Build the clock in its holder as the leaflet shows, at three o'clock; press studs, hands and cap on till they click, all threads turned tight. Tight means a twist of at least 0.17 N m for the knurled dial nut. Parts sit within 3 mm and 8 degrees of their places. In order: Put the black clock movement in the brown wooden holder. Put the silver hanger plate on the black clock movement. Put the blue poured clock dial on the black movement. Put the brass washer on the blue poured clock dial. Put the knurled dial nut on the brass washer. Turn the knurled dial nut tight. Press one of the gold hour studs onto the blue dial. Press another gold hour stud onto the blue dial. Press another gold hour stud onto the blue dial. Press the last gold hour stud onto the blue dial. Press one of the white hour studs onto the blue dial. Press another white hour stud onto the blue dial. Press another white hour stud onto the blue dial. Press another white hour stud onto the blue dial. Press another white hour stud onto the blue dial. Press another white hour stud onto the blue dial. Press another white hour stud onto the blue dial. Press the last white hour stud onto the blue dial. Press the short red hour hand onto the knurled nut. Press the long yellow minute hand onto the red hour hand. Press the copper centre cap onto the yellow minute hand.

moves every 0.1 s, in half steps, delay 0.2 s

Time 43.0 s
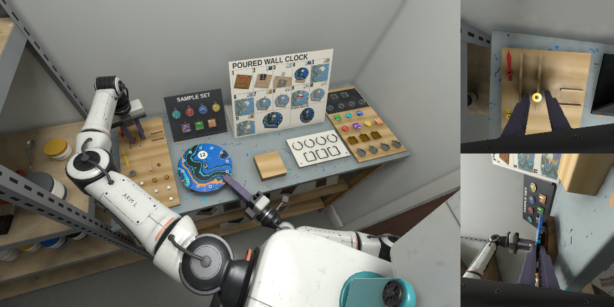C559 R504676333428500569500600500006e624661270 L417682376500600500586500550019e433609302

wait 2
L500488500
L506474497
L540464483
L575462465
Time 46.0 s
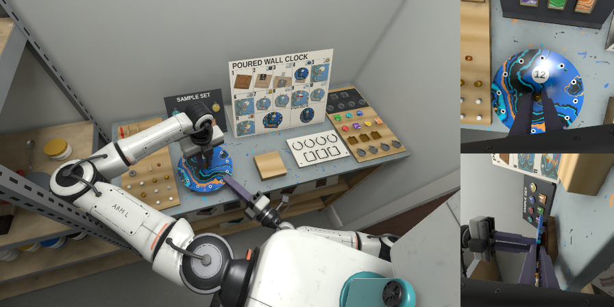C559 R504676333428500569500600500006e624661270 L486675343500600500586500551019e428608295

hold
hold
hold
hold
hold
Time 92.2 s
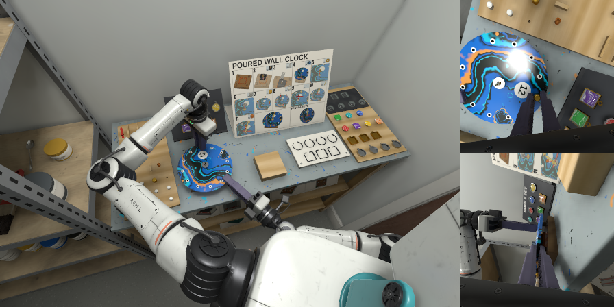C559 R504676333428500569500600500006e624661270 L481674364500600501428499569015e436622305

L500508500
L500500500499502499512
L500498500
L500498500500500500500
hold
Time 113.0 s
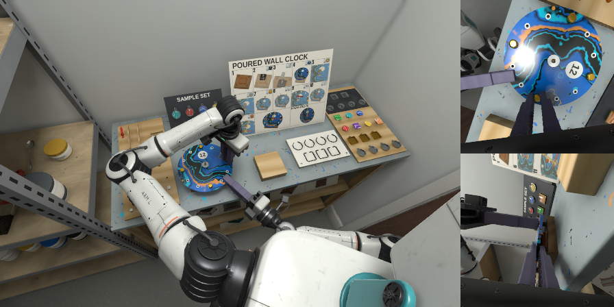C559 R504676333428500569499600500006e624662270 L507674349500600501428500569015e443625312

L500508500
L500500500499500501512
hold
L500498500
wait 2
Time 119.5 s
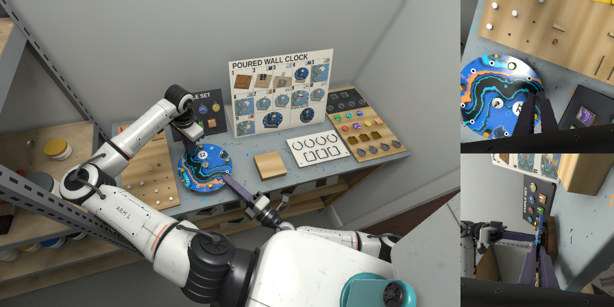C559 R504676333428500569500600500006e624661270 L472675358500600501427500569011e429614296

hold
L500508500
L500500500499500501513
L500498500
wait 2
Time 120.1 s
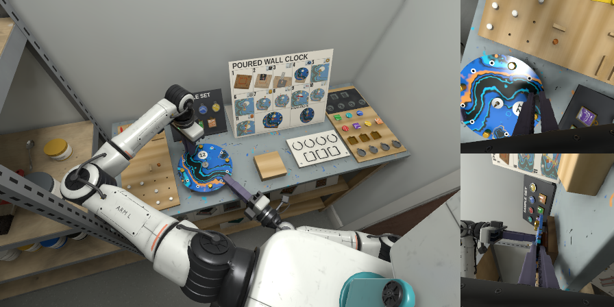C559 R504676333428500569500600500006e625661270 L472675358499600500427500569011e429615297

L500498500
L500488500
L496476496
L468472473
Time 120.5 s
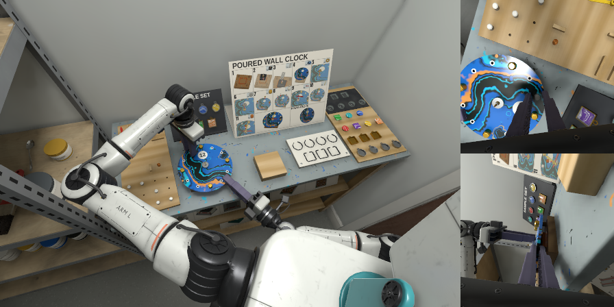C559 R504676333428500569500600500006e624661270 L472674358499600500427500569024e429615297

L437476447
L423492416e460406388
L423510393e472398370
L427516386e489406367
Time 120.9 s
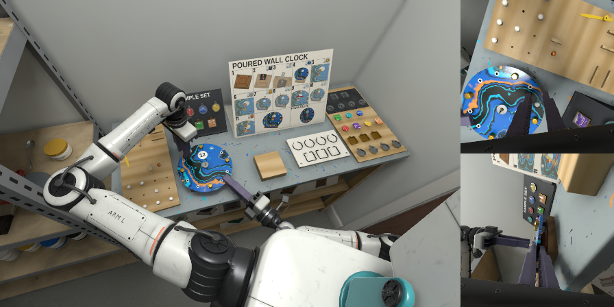C559 R504676333428500569500600500006e625662270 L463669350499600500427499569024e423601282

L434518391e504422376
L451516413499500499500e509450404
L468514442
L483510472
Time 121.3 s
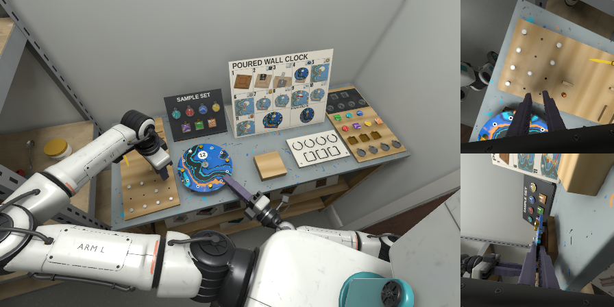C559 R504676333428500569500600500006e625661270 L447672326499600501427499569024e423585256

hold
hold
hold
L499520501
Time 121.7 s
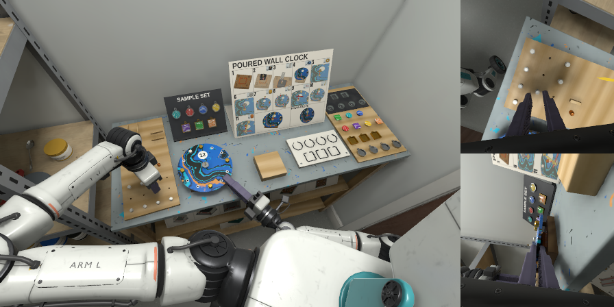C559 R504676333428500569500600500006e625661270 L444674321500600500428500569024e423583253

L499540501
L500542500
L500532500500500500476
L500518500
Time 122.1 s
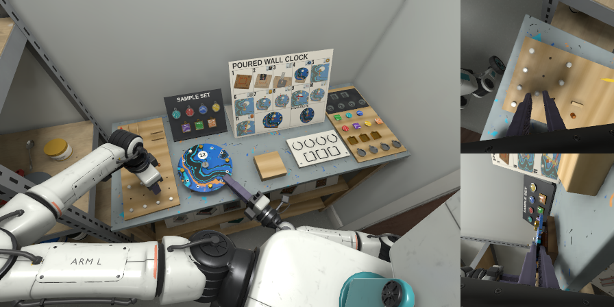C559 R504676333428500569500600500006e625661270 L444680321500600500428500569024e423584255

hold
hold
hold
hold
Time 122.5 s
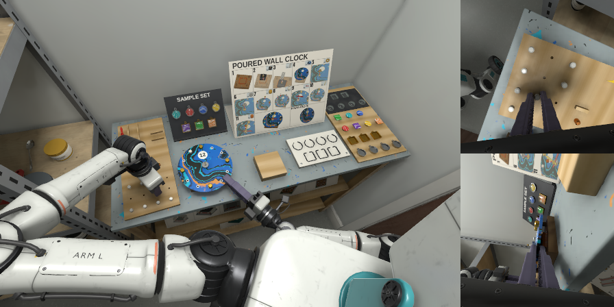C559 R504676333428500569500600500006e625661270 L444683321500600500428500569011e423585256

hold
L500492500
L500484500
L500478500
L503472506
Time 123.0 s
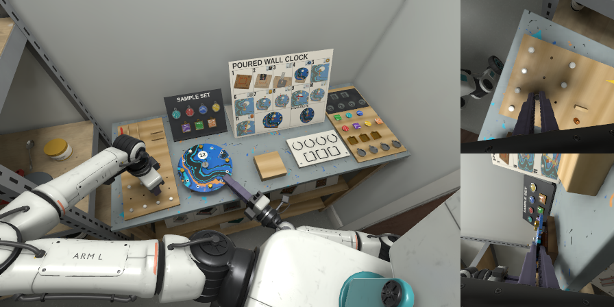C559 R504676333428500569500600500006e625661270 L444681321500600500428500569011e423584255

L514466534
L524464567
L536470594e488552585
L545478605e494570602
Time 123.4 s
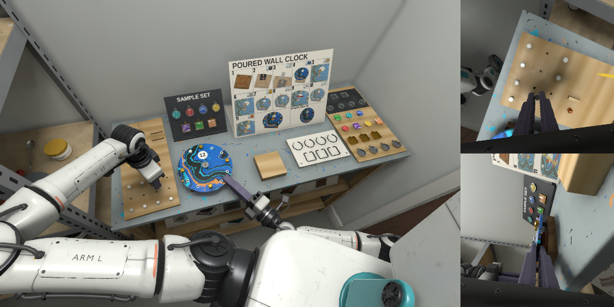C559 R504676333428500569500600500006e625661270 L447674328500600500428500569011e422586260

L560482595
L570488571
L563498536
L548506509
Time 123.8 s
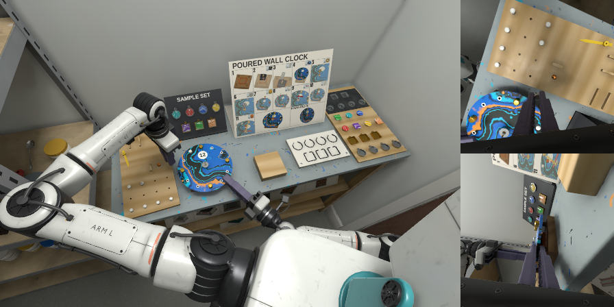C559 R504676333428500569500600500006e625661270 L460670348500600499428501569011e423602283

L525504497
L509502497
hold
hold
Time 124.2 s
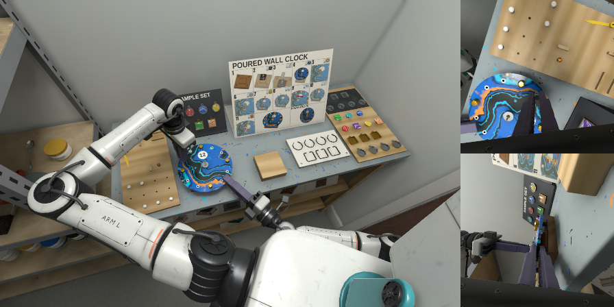C559 R504676333428500569500600500006e625661270 L466670349500600500427500569011e424605286

L499508499
L499514499
L500516500
L500514500
L500510500
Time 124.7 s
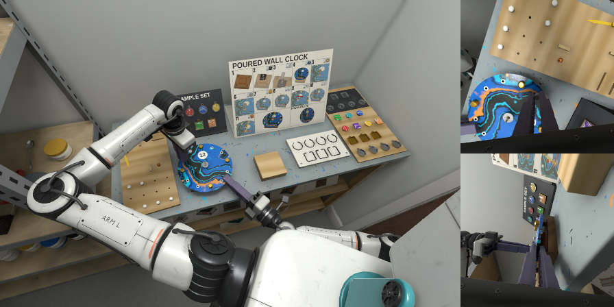C559 R504676333428500569500600500006e625661270 L466672349500600500427500569011e424605286

hold
hold
hold
L500506500
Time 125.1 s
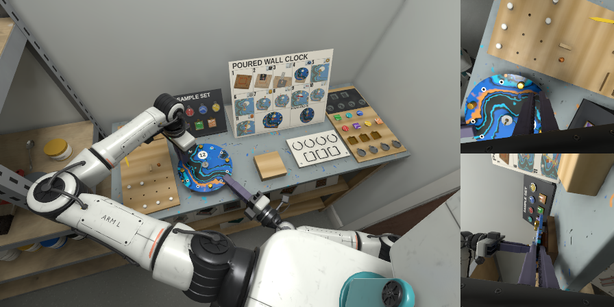C559 R504676333428500569500600500006e625661270 L466674349500600500428500569011e424605286

L500510500
L500514500
L500520500
hold
hold
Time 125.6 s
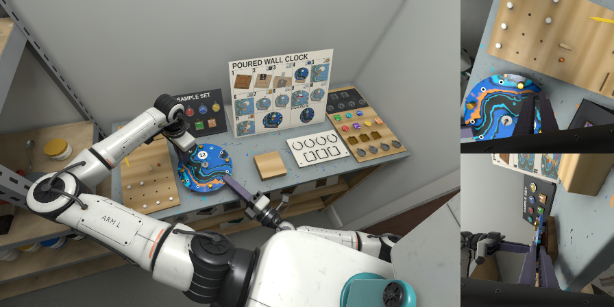C559 R504676333428500569500600500006e624661270 L466674349500600500427500569011e424605286

L499508499
L499500499500500500513
hold
L500498500
hold
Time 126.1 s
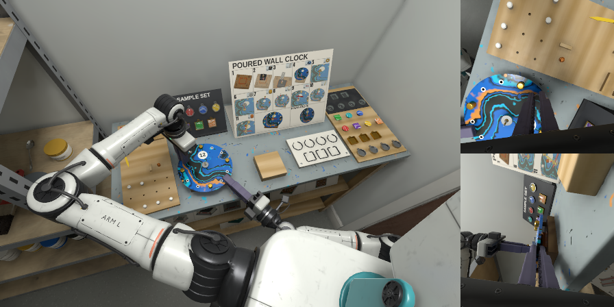C559 R504676333428500569500600500006e625662270 L466674349500600500427500569011e424605286

hold
L500488500
L499474496
L495468472
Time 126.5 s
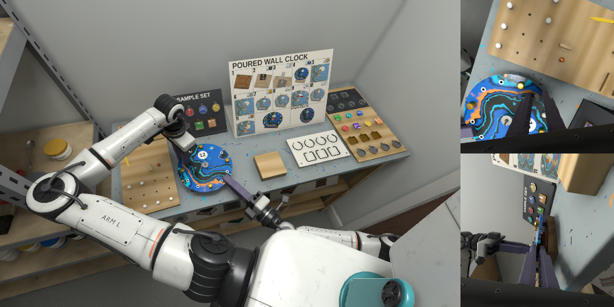C559 R504676333428500569500600500006e625661270 L466674348500600500427500569024e424605286

L486470441
L479490414
L477512397e494432397
L477522394
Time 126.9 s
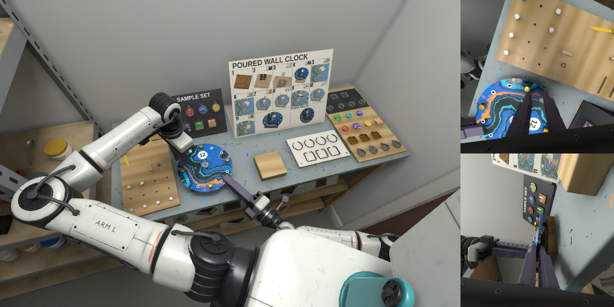C559 R504676333428500569500600500006e625661270 L464668340500600501427499569024e422595274

L478522404
L483520429
L490518453
L494510477
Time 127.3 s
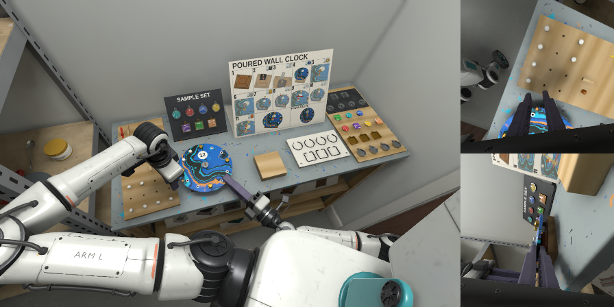C559 R504676333428500569500600500006e625662270 L459672318500600501427499569024e423584254

hold
L500500500
hold
L500504500
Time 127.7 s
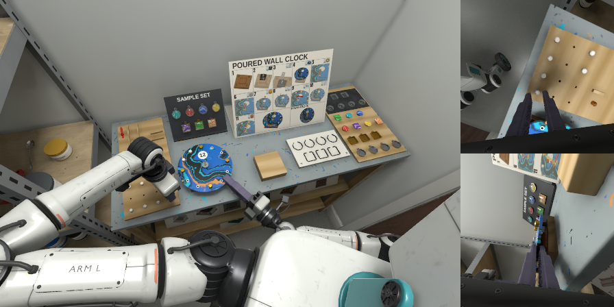C559 R504676333428500569500600500006e625662270 L458674314500600501427500569024e424582251

L499520501
L499538501
L501542501
L501534501
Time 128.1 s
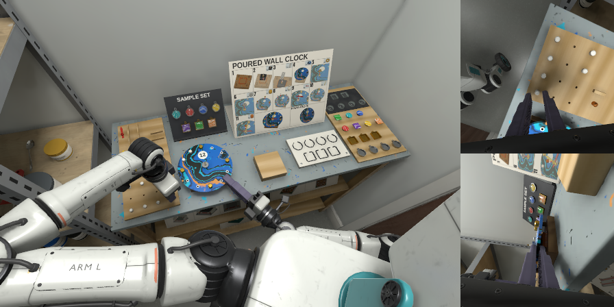C559 R504676333428500569500600500006e625662270 L458677314500600500428500569024e424583253

L500518500
hold
hold
L500500500500500500476
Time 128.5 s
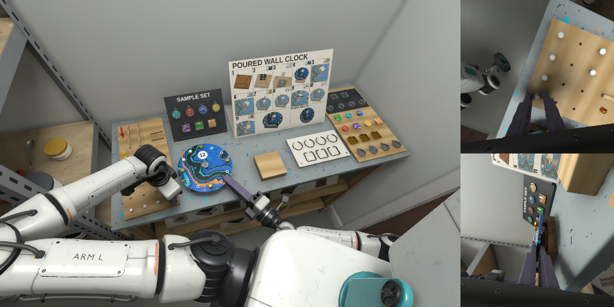C559 R504676333428500569500600500006e625662270 L458683314500600500427500569024e423584256

hold
hold
hold
hold
hold
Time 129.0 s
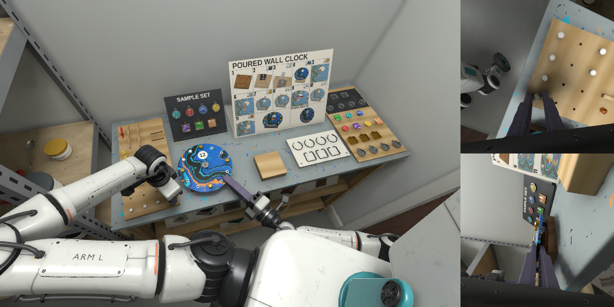C559 R504676333428500569500600500006e625662270 L458683314500600500427500569011e423584256

L500498500
L500492500
L500484500
L500478500
L503470503
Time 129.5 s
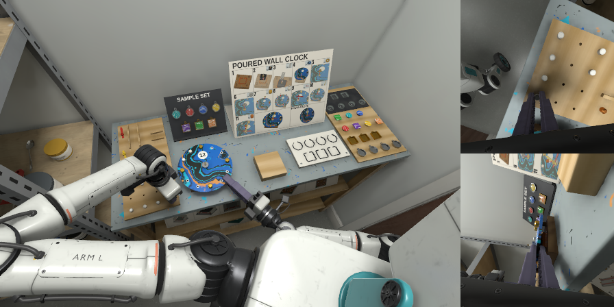C559 R504676333428500569500600500006e625662270 L458682314500600500427500569011e423583255

L514458517e496512507
L530452533
L546464550
L556482560
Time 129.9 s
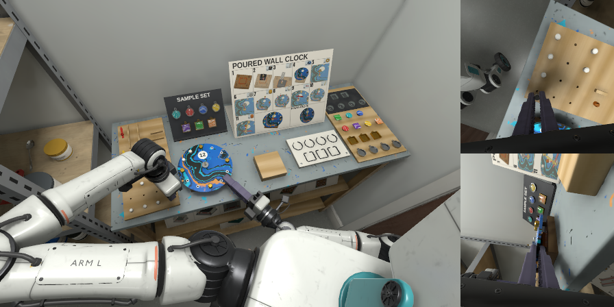C559 R504676333428500569500600500006e625662270 L460674317500600501427499569011e423585256

L548496551
L531502534
L515502516
hold
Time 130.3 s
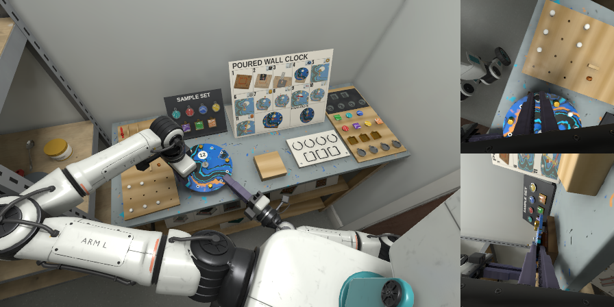C559 R504676333428500569500600500006e625662270 L471670327500600500428500569011e422593272

L500502500
hold
hold
L500506500
L500514500
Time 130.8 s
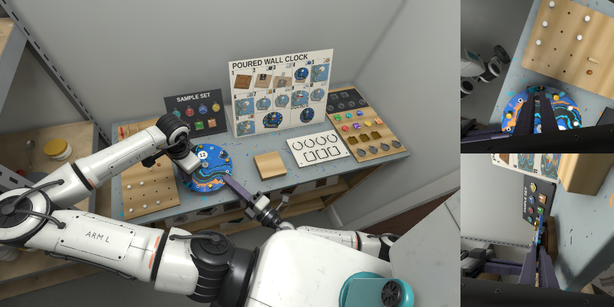C559 R504676333428500569500600500006e625662270 L472671329500600500427500569011e422594273

L500518500
L501514501
L500508500
hold
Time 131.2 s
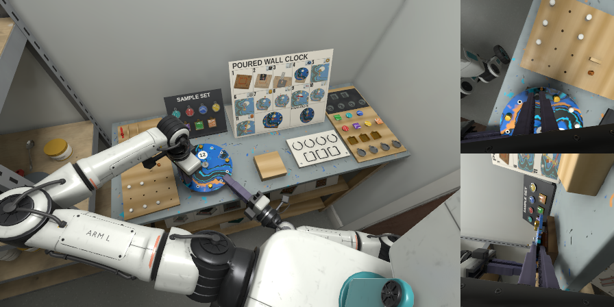C559 R504676333428500569500600500006e625662270 L472673329500600500427500569011e422594274

hold
hold
L500506500
L500512500
L500514500
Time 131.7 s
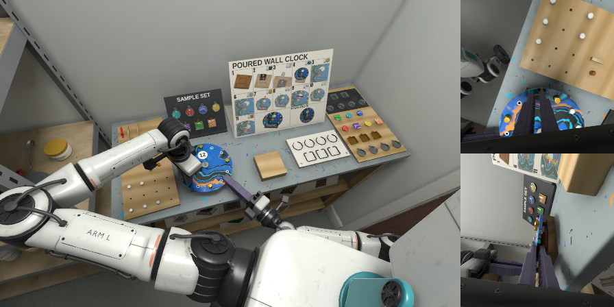C559 R504676333428500569500600500006e625662270 L472674329500600500427500569011e422594274

L500520500
hold
hold
L500508500
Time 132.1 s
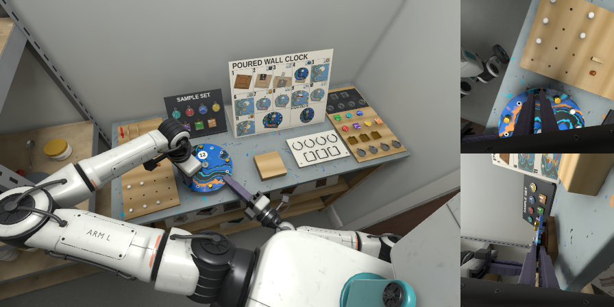C559 R504676333428500569500600500006e624661270 L472675329500600501427499569011e422594274

L500502500497500500513
L500500500
hold
hold
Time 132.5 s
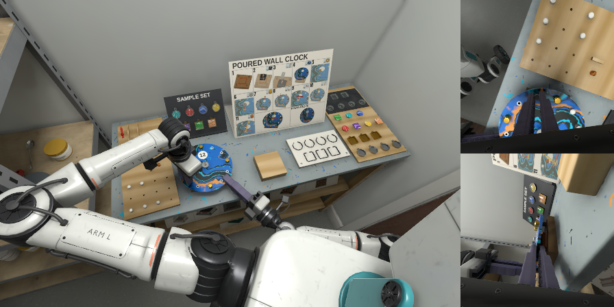C559 R504676333428500569500600500006e625662270 L472675329500600499427500569011e422595274

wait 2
L500498500
L500486500
L493476496
L466478474
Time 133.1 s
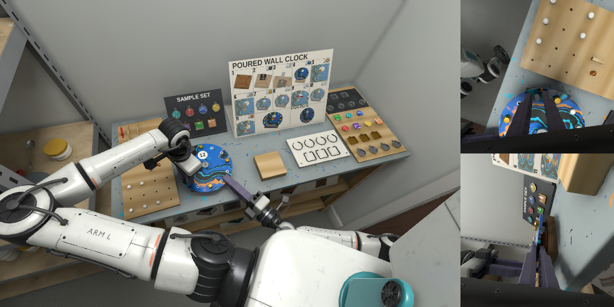C559 R504676333428500569500600500006e625662270 L472674329500600499427500569024e422594274

L434488450e501448404
L413502434
L410514432
L425518444500500500500
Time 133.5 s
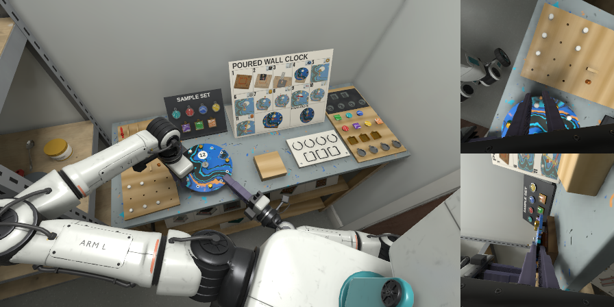C559 R504676333428500569500600500006e625662270 L462670321500600500427500569024e423585257

L449516463
L475510483
hold
hold
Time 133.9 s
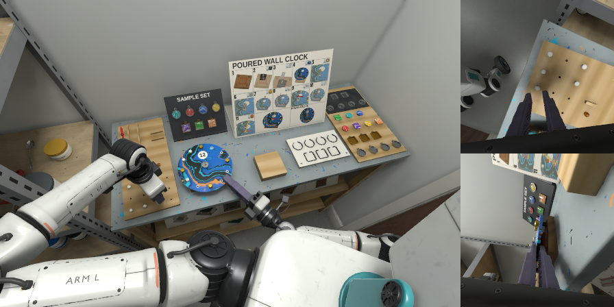C559 R504676333428500569500600500006e625662270 L448674311500600500427500569024e426580244

L500500500
L500504500
L500520500
L501538499
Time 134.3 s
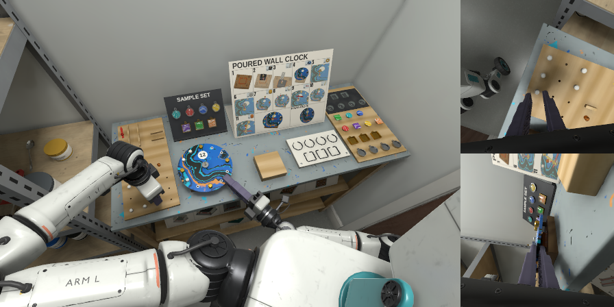C559 R504676333428500569500600500006e625662270 L448674311500600500427500569024e426580244

L501540499
L499532499500500500476
L500518500
L500506500
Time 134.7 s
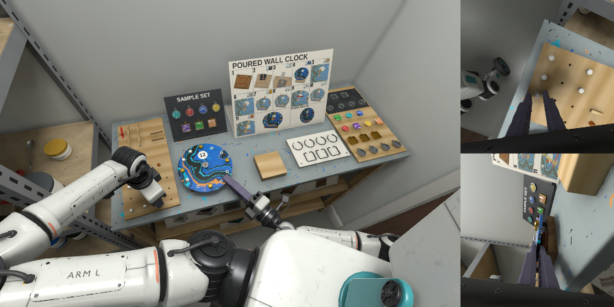C559 R504676333428500569500600500006e625662270 L448681311500600500428500569024e425581247

hold
hold
hold
L500498500
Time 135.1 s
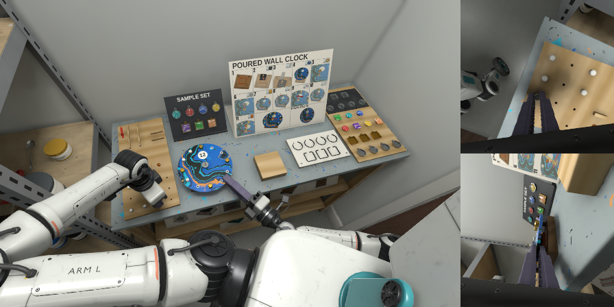C559 R504676333428500569500600500006e625662270 L448683311500600500428500569011e425581248

L500492500
L500484500
L500478500
L506472503e500502489
L525460511
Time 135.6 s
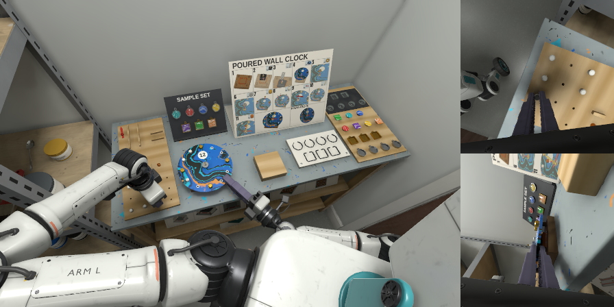C559 R504676333428500569500600500006e625662270 L448680311500600500428500569011e425580246

L551454520
L580466530
L600482539
L604492540
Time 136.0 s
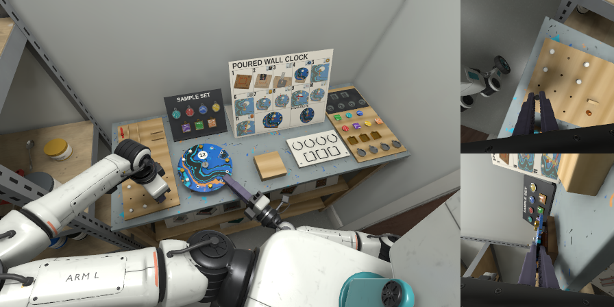C559 R504676333428500569500600500006e624661270 L455672314499600500427499569011e424582251

L596498537
L573502529
L549504519
L523502509
